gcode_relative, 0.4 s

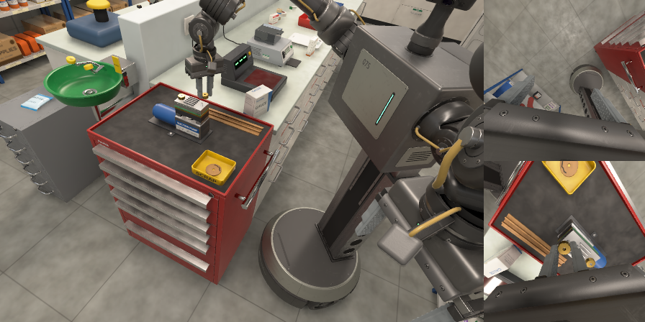R 572 -216 1082, 0 0 -100, 94 34 0, 24. L 420 478 1256, 0 0 -100, 0 -100 0, 110. Camera 664 564 1576, -22 -66 -72, -97 21 10

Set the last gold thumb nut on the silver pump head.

T1 G91 G1 X7.3 Y-3.8 Z-12.7 A0.0 B0.0 C12.0 S0.2
